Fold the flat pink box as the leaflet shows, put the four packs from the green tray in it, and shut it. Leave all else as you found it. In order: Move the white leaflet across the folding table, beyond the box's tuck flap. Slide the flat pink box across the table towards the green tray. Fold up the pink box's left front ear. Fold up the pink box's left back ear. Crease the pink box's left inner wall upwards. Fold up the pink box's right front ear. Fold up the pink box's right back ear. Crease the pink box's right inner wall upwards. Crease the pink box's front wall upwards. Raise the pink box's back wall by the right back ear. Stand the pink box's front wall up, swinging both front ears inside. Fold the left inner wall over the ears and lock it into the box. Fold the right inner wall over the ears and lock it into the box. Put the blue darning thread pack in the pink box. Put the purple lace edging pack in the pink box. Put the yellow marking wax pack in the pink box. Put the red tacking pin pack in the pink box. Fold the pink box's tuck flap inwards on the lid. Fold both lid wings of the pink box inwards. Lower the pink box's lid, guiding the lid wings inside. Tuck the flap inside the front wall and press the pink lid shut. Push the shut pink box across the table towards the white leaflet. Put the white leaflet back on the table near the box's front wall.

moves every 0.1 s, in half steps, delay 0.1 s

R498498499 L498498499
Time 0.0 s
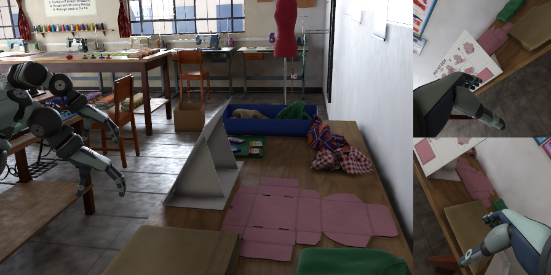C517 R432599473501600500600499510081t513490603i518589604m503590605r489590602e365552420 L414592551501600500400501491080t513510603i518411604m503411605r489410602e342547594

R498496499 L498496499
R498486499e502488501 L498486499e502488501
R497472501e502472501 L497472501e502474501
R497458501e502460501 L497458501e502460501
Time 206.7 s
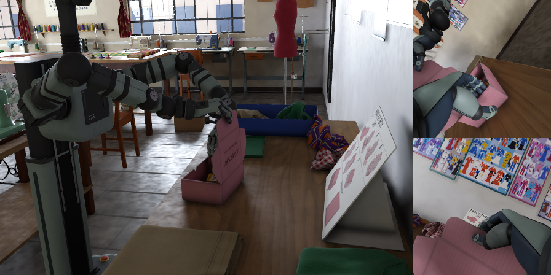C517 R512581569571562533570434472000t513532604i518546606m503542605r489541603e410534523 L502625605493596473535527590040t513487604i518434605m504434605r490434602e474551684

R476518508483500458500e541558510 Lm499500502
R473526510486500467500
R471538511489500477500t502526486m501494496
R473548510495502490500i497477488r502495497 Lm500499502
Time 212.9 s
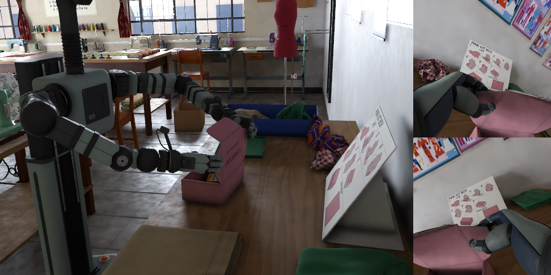C517 R501602534560524576579498438022t513522605i518555606m504557605r490556602e391561500 L528602594490525404401505511024t513480604i518443605m503444606r490443602e469576700

Rt500506500i500493500m500495500r500494500 Lt500496500i500505500m500506500r500505500
Rt500506500i500493500m500495500r500494500 Lt500496500i500505500m500506500r500505500
Rt500506500i500493500m500495500r500494500 Lt500496500i500505500m500506500r500505500
Rt500506500i500494499m500494500r500494499 Lt500496500i500505500m500506500r500505500
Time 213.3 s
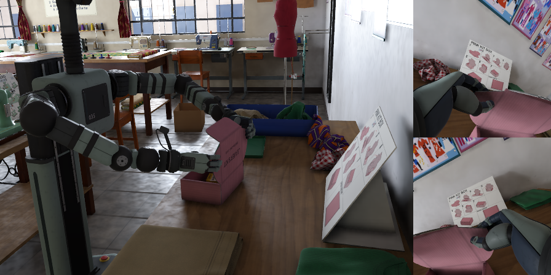C517 R501601534560524576579498438009t513528605i518547606m504550606r489550603e391561500 L528602594490525404401505511013t513476604i518450605m503451606r490449602e469576700

Rt500506500m500494500r500494499 Lt500495500i500506500m500506499r500506500
R497498501500504500500t500502499m500495499r500499499 L497498501500496500500t500495500i500506500m500501499r500506500
R496498505500522500500t501515494i499491497m500498498r500498499 L493498502500478500500t500495500
R493498508500542500500t503527487i498485493m500496496r501497499e500506500 L489498500498458499500t500494498i500504498m500503499r500502499
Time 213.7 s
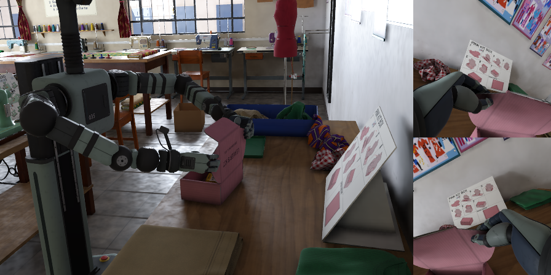C517 R501601534561524575578498438001t513530606i518542606m504544606r489545602e391560500 L528602594491525403401505510002t513471605i518456606m503457606r490456603e469576700

R488498509500554500500t504535481i498481490m500494496r501496498 L485498501498446499500t502483493i499510495m500507497r501505498
R488500511498558499500t504533482r501496498 L484498498499444502500t503473486i498515492m501510496r501506497
R487500512497556501500r501495498 L483498500501444503500t504470484i498516491m501509495
R486502514499554504500i498480490r501496498 L481500500501446503500i498516492m501510495r501506497e517522451
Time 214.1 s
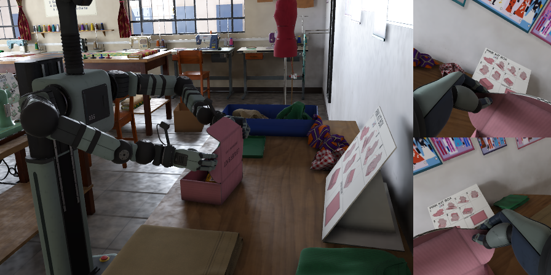C517 R500601535583524551553498415000t512532604i518542605m503544604r490545602e392561501 L526602594523524406403505477000t513469604i518459605m503458605r490456603e470579699

R483502519499544508500 L475500500505456504500r501507497e514520454
R481502525498532512500 L470500496508468507500
R482500527497518514500 L467500491510482508500t504472485
R487500531497504514500 L468500482512496508500
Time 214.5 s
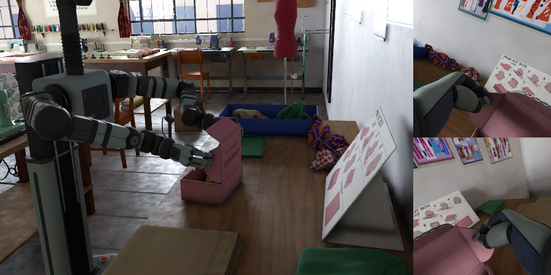C517 R497602538593529524525499403000t513533604i518542605m503544604r490545602e398567504 L523602594550528418414503449000t513468604i517459605m503458606r489456603e472582691

R493500525498496512500e506556508 L476498483510504508500
R498500518t504530484i498478489r500498499e508524507
L493500495
hold
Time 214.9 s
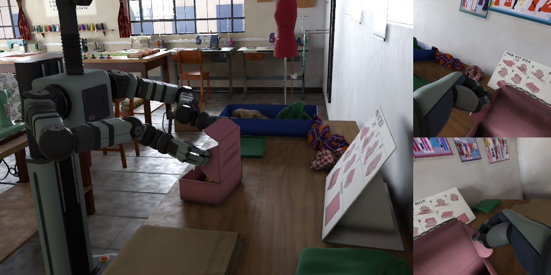C517 R495601541591536521523499403000t513534604i518543606m503543604r490543601e399578504 L519602593551535421415503447000t513468604i517458605m503459605r490459602e471588689

Rt503529485i498479490 Lt503473487r500502499
R500500513501496503500t501515494i499489496m501497499 L491498490501504503500t501486495i499508497m501504498r500501499
R500496519501494504500t500500499i500501500m500501500r501500500 L486494486503506503500t500500499i500499500m500499500r501500500
R498496525500492506500t500499500r500501500 L482494485503508503500t500500499r500499500
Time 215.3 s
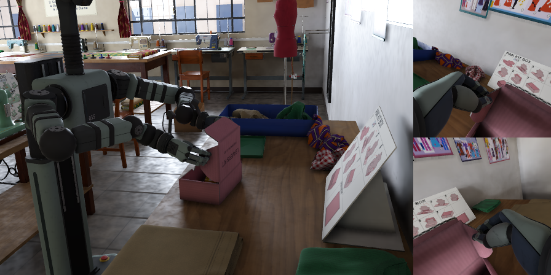C517 R495601541591536521523499403000t514533604i518544606m503543604r490543601e399579505 L518602592550536421415503447000t513469604i517458605m503459605r489460602e471589689

R499496527500490506500r500502500 L483496483503510503500t500501500
R500498530501488504500t500501500i500499500m500501500 L483498481503510503500i500502499m500501499r500498500
R501498532501490503500t500500499i499500500m500502500r500502500 L482498479502510501500t499500500i500502499m500501499r500497500
R503500529501492503500t499497499i499503499m500505499r500506500 L484498479t498503500i500498499m500497499r500494500
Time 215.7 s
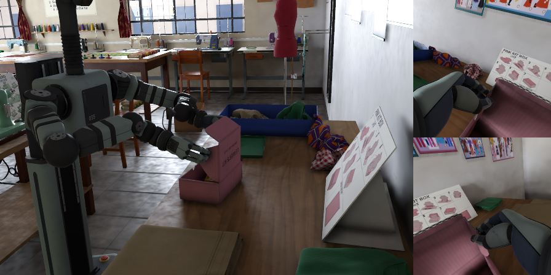C517 R495601545589539525527499404005t514529605i518549607m503546605r490544601e400583506 L516601590546539420413502450007t515472604i517452607m502454607r490458602e469596688

Rt497495499i500505497m500507499r500508501 Lt497505499i500498497m500492499r500490500
Rt497496499i501504496m501508500r499507501 Lt496505499i501499497m501493498
R500500506t497497499i501501495m501504501 L498500495498504499500i501501497m502496498r500494501
Rt499500500i501498497m501499501 Lt499500500i501503498m501500499
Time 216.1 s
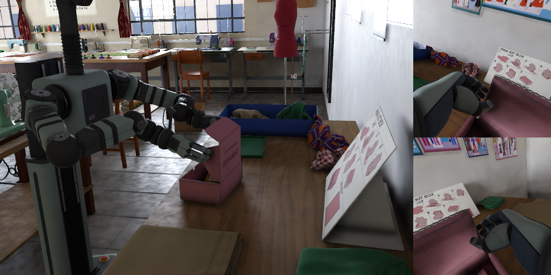C517 R495601548588540527529500404019t513524604i517558605m503554604r490552602e401585507 L514601588545539420412502452019t513477604i517444605m502446606r490449601e470596686

Rt500502500i501495498 L496498499t500498500m500502500
Ri500493499m500497500 Lt501497501i500505499
R499498504t501496500i500499500m500503499r500506500 L498498499t501502501i500501500m500496501r500494500
R490498481499486504500t501492501i500504501m500508500r500509500 L507496522504514499500t501507500i500497499m500491500r500491500
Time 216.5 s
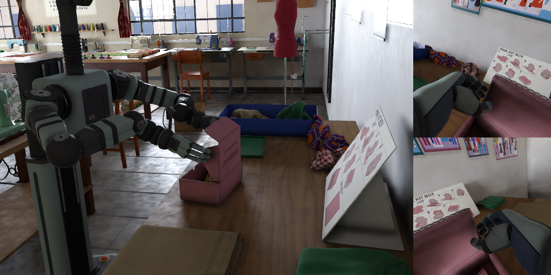C517 R495601548588540527530500405018t512525604i518557603m504554606r489553602e401585507 L514601588544539419412502453019t512477604i518443604m503447605r490447602e470595687

R475498451495474509500t500489501i500509501m500511500r500510500 L517496553510528501500t500510500i500492500m500489500r500491500e471514564
R470488441490466516500t500490500i500511501m500510500r500510500 L518492564520534503500t500510500i500489500m500490500r500490500e483474566
R475482457485464524500i500507501 L510488548531536507500i500492501e507432539
R485484465483462530500i500502501 L513486534537536509500i500497501e519414524
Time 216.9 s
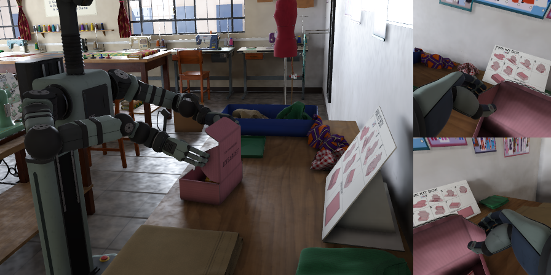C517 R491601541580546538543499410038t512515605i518566604m503564605r489564602e389575500 L516601596531545416406504467037t513485605i518435604m503435605r490436602e466595696

R493488466479454529500 L521490531538544507500e511426517
R499490466479446522500 L526490528534552501500
R507490469479440516500 L527490520529560497500
R516494474481438512500 L528494510523562495500
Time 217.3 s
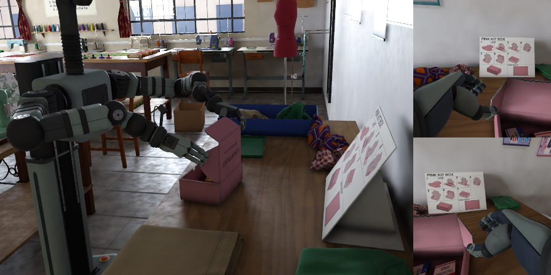C517 R489599534555566551570497429044t513511604i518568605m503567605r489568602e382568497 L520599602504566425400505499044t513489605i518432605m503433605r490432602e468581701

R529500483481436512500 L532500492523562495500
R539506493481438512500 L534506476523560495500
R546508502483442511500 L532508465521558495500
R546508508486446510500 L529508461519554494500
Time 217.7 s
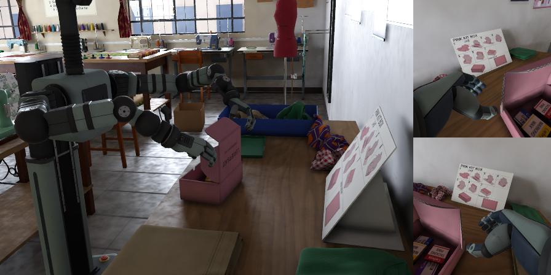C517 R494599530523578558594497466044t513511604i518568605m503567605r489568602e390564500 L525600602477578442409504542044t513489605i518432605m503433605r490432602e473574693

R533502508490462505500 L520502473512536496500e519448409
L508498490505516498500e507466456
R497496501498498499500 Le502490488
hold
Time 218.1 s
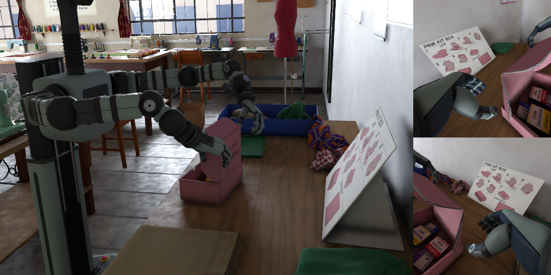C517 R501601530504583556600500493044t513511604i518568605m503567605r489568602e404559508 L530601597465584458424501565044t513489605i518432605m503433605r490432602e477564677

hold
R505504515496496501500 L494504487503506497500
R511506534491488501500 L486508467507516492500
R513504547489486500500 L477508456508520490500
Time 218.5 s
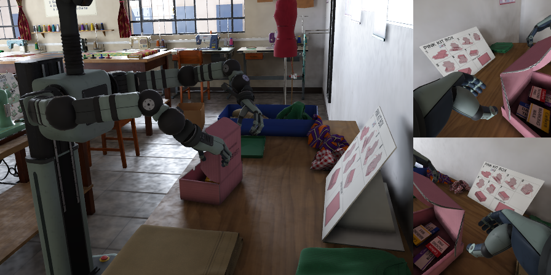C517 R501601531503583555600500494044t513511604i518568605m503567605r489568602e405559508 L529601596465584459425501566044t513489605i518432605m503433605r490432602e477564676

R510502550490486499500 L470506458507518492500
R503500550 L465504462506512496500
R502498549498496499500 L461500465
R497500539 L468500476
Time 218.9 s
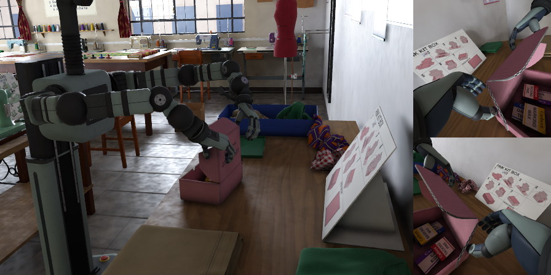C517 R503602541499587549600500503044t512511604i518568605m503567605r489568602e410557512 L525603588465588468434501575044t512489605i518432605m503433605r490432602e477562669

R492504523 L477502492
R481508512t503501500 L479508505t503499500
R473514511 L471514511t503498500
R467520514t504501501 L467520514
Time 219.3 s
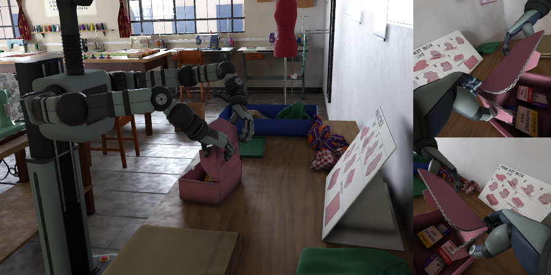C517 R502603546498587549600500503045t510510604i518568605m503567605r489568602e409558511 L520604585465588468434501575045t511490604i518432605m503433605r490432602e477564671

R467524516t504501501 L466524513t503498500
R469528515e484524486 L468528512t503499500e496532524
R470532513t503502500e484528486 L470532513t503499500
R474528512492494499500t502502500 L474528512505506493500
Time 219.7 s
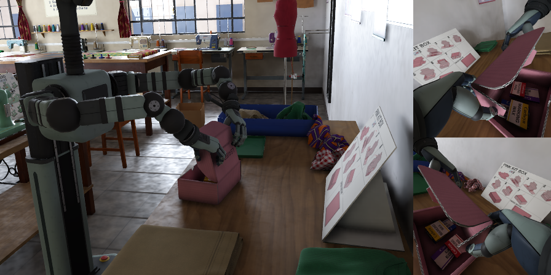C517 R496607549499587549600500503045t513510605i518568605m503567605r489568602e404561507 L513608588465588468434501575044t512489604i518432605m503433605r490432602e477569678

R480520510480486497500 L478520507512514485500i499501500
R482514509473478499500t501501500i499499500 L481514506516520480500i499502500
R482514509471476498500t500505499i499497500m500499500r500497500 L481514506519522477500i499503500
R482522509465472496500t500508499i500495500m500497500r500495500 L480522508521526471500t501498500
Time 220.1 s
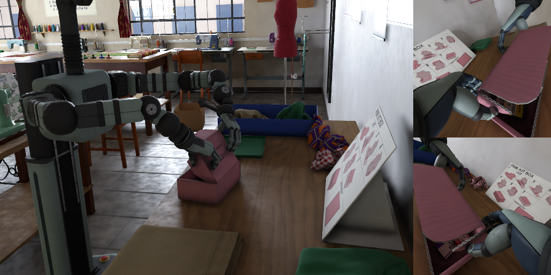C517 R491612550497592539599499511046t514510605i518569605m503568605r489568602e403561507 L509613590471593476441502580046t513490604i518431605m503432605r490432602e476570680

R480532508458468492500 L480532510523532464500i500503500
R483528507466474494500t501505500m500498500 L485528507519526471500t501497500
R490514503482486498500t501507500i499494500m500497500r500497500 L494514506509514486500t500499500i500503500
Rt500504500r500497500 Lt499500500
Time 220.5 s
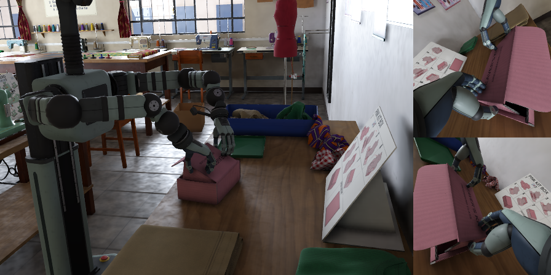C517 R488617551496599515595499531038t513516604i518568605m504566605r489563602e405558508 L507618592489599494458501591044t514488604i518431605m503432605r490432602e477567679

Rt500502500r500497500 Lt499501500i500503500
Rm500498500r500497500 Lt499502500
R503492497t500499500i500497500m499500500r500500501 L505488498t499505500i500499500m500496500r500496500
R511478493t500494500i500502500m500505500r500506501 L515472495t499508500i500494500m500493500r500492500
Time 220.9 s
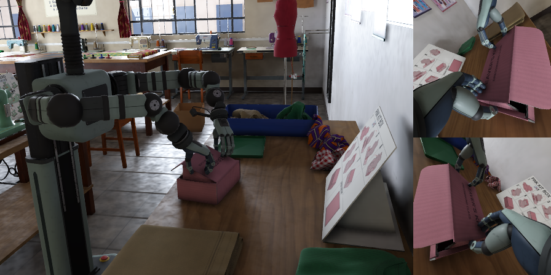C517 R488617551496599512595500533034t513518604i517566606m504563605r489560602e405558509 L507619592490599495459501591044t513489604i518432605m503432605r490432602e477567679

R520464486t500490500i500506500m500509500r500511500 L529458491501502498500t500510500i500489500m500490500r500490500
R524456479t500490500i500507500m500508500r500510499 L539454491501504496500t500511500i500488500m500489500r500489500
R519446483505506493500r500507499 L541464485502516488500t500511500i500490500m500489500r500490500
R506432494512512485500e479494486 L537480475501534479500t500511499i500492500m500489500r500490500
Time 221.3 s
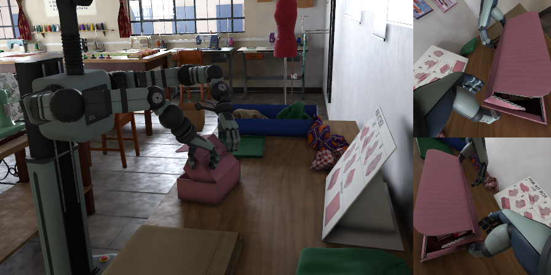C517 R492611548495599512595500533048t513510605i517570606m503570605r489569602e407554511 L512612590491599495460501592065t513499605i518422606m503422605r490421603e477562674

R488422509517518476500e458504470 L530494468503546473500i500494500m500492500
R477418522518522473500e450504467 L525500466503550469500i500495499r500496499
R480432544514520478500e470496483 L521506469503550469500
R490452569505514485500e506488506 L521510471503550469500
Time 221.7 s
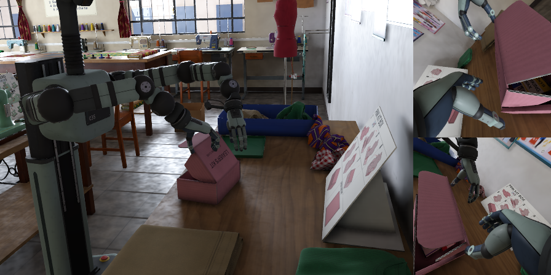C517 R492597549512597522596484521053t513507604i517572606m503572605r489572602e399553506 L520610584507600498489503599080t513510604i518413605m503411606r490411602e477558664

R504474591498510493500e541482529 L521528469502550471500t500501500r500499500
R510488597492508499500e557476543 L515550469501546473500
R511494595490506503500 L506572470500538477500
R510494593489504502500 L497584473496530482500
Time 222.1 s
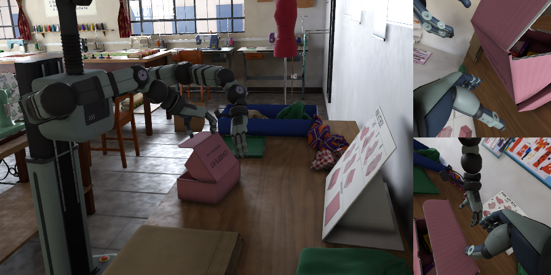C517 R492590565520596521597477512053t513507604i517572606m503572605r489572602e404550510 L525615577526596494524500597080t512511603i518411604m503410606r489410602e475559652

R506496568 L493566483498518489500
R501496532496502499500 L494530494
R496498505 L496504499
L496498501498500499500
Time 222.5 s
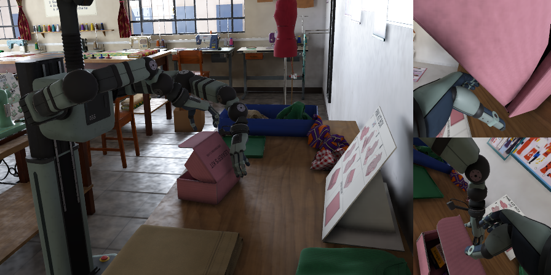C517 R494589579519597515597479511053t513507604i517572606m503572605r489572602e413544519 L526628573533594488538498592080t513511603i518411604m503410606r489410602e475565648

hold
hold
hold
hold
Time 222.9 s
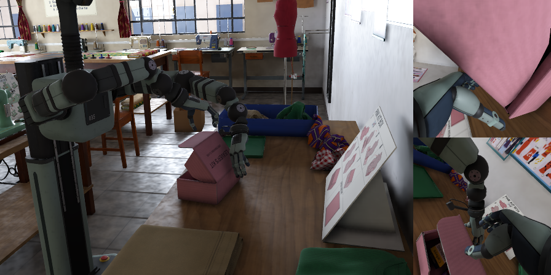C517 R493589578520597515597479511053t513507604i517572606m503572605r489572602e413544519 L525628573533594488538499592080t513511603i518411604m503410606r489410602e475566649

hold
R496498501 L493498502
L492496504
hold
hold
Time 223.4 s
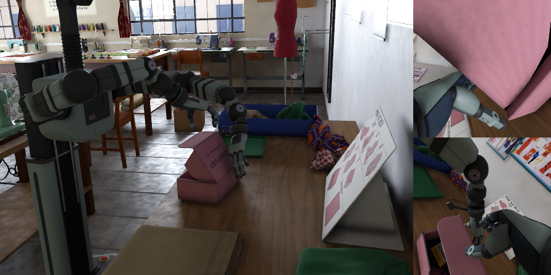C517 R493589578520597515597479511053t513507604i517572606m503572605r489572602e413544519 L525628573533594488538499592080t513511603i518411604m503410606r489410602e475565650

hold
R494522500500500494500 L490502505
R489544500503500484500 L483506507501500503500
R487554500504500472500 L478506509e504512512
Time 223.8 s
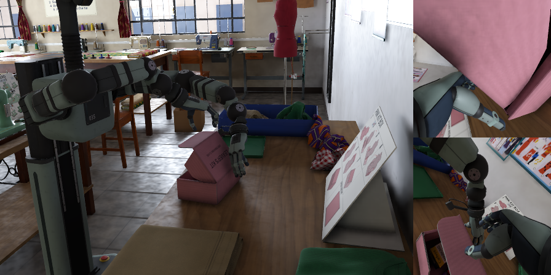C517 R493591578521597515597477511053t513507604i517572606m503572605r489572602e413545518 L524628573533594488538499592080t513511603i518411604m503410606r489410602e475565651

R490548499504500465500 L478504507
R495550496e488562474
R501550496501500496500e503544492 L492502504
R507546498499500508500t498501500e513528505
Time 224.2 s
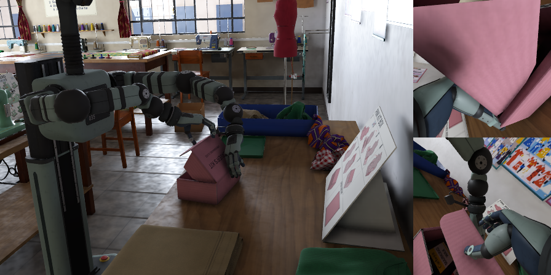C517 R492601578538591518591460510053t514506604i517572606m503572605r489572602e409557511 L521629575532594488538499593080t513511603i517411604m503410606r489410602e476567654

R506542500497500514500
R504538501499500510500t497502500 Li502500500
R499540502
R493540502501500492500t497503500 Li503500500
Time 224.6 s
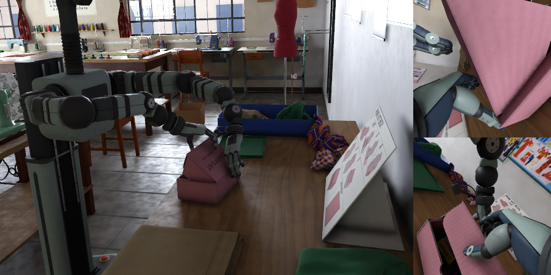C517 R493610578532593517594466510055t514504604i517572606m503572605r489572602e411561513 L521629575532594488538499593080t512510603i516411604m503410606r489410602e476567654

R489540502500500481500t496504500
R482536502502500475500t496505500
R480528503502500482500t496506500 Li503499500
R486516504499498508500e505494504
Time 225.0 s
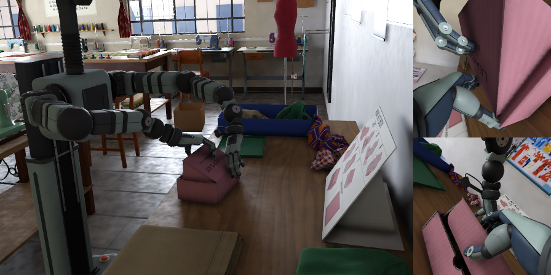C517 R491617579540590518590457510055t513505604i517573606m503572605r489572602e409568510 L521629575532594488538499593080t512511603i517412604m503410606r489410602e476567654

R497508503496498535500e534444529
R503502503495500551500t499506500m500497500r500497500e551430548
R503506503493502557500t500509500i500496500m501496500r500496500
R504512501493502557500
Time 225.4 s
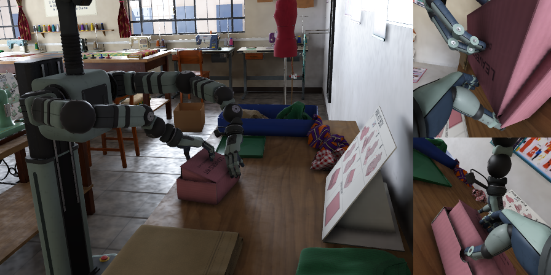C517 R489620579525595517596473511056t512505604i517574605m503574604r489572602e413562514 L521629575532594488538499593080t512511603i518411604m503410606r489410602e476567654

R502520501495500551500t500511500i500497500
R500516500497500533500t499512499i500497500
Rt499507500r500502500
Rt499493500i500502500m499500501r500504500 Li502501500
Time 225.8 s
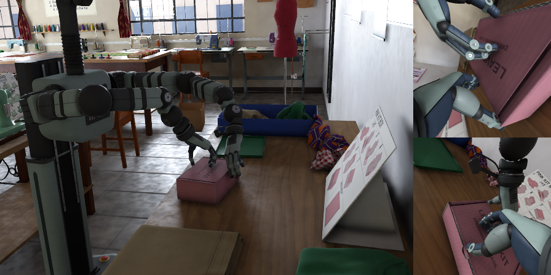C517 R490622579493599513599505511044t513514604i517570605m504572604r489568602e421555524 L521629575532594488538499593080t512511603i518410604m503410606r489410602e476567654

hold
R496502501499500502500 L497500501500500500500
Rm499501501 Li501500500
hold
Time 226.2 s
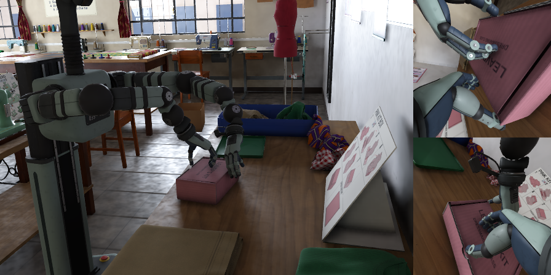C517 R489622579492599513599506511051t512508605i517571605m504572605r489572602e421555524 L521629575532594488538499593080t512511603i519411604m503410606r489410602e476567654

R496504499
Rm499501501 Li500502500
Li500503501
Li500504501
Rm499501501 Li500505502
Li500505501
Li500504501
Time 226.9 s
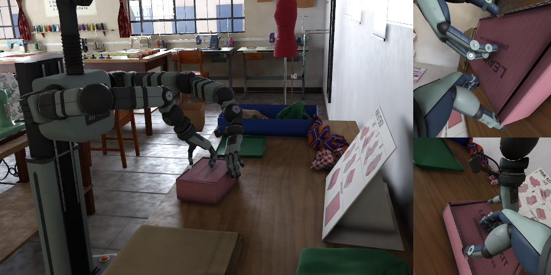C517 R489622579492599512599507511052t512507604i517572605m503572605r489572602e421555524 L521629575532594488538499593080t512511603i518415605m503410606r489410602e476567654

R494498500 L499490502
R484478503497508497500m499502501 L511456506i500503501
R467462509494516494500m499501501 L519422513500500500500i500499500
R445468519489528488500m500499500e504474514 L509402533499496504500i500494499
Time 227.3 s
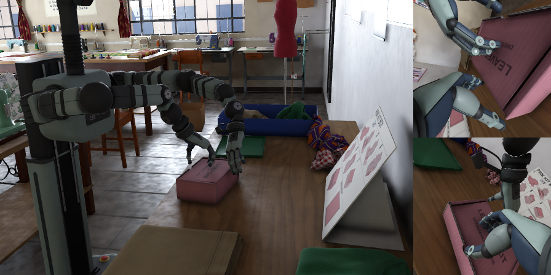C517 R488620579494599511600505507053t512507604i517572605m503573606r489572602e421554524 L523624576531594488538499593080t512511603i518419606m503410606r489410602e476565654

R425490526485538484500m501499499e517472536 L494408557499492508500i500492498
R419502531484542479500m501499499e531450575 L485426584499486515500
R426510529484542479500e536432613 L478446598499482521500
R446530521488536481500e538448632 L474454608500480525500
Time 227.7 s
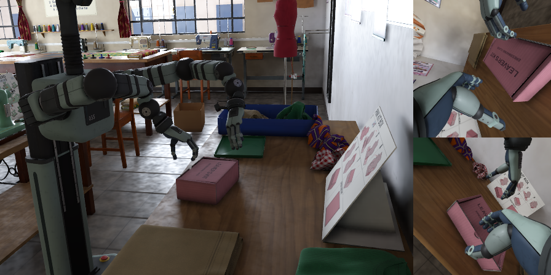C517 R473618583508600501598493481052t512507604i517572605m503572605r489572602e423546532 L522607588525596490531502595080t512511603i518412605m503410606r489410602e476555664

R466554513491530484500e536478632 L473456605500480523500
R485566507494522487500e530504619 L473456601500478523500
R494564504495514490500e522518599 L467456599500478523500
R497540501498508493500e512514557 L454454594502478520500
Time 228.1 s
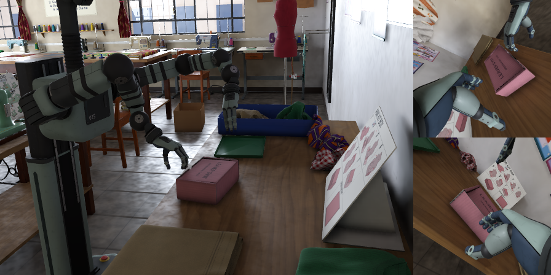C517 R468629586518598492591481464052t512507604i517572605m503572605r489572602e431539558 L516598611510599491515507599080t512511603i518412605m503410606r489410602e474553684

L439454587502476513500
R496500499 L423456574503474510500
L412458562506472506500e455508579
L406460556508472503500e449500571
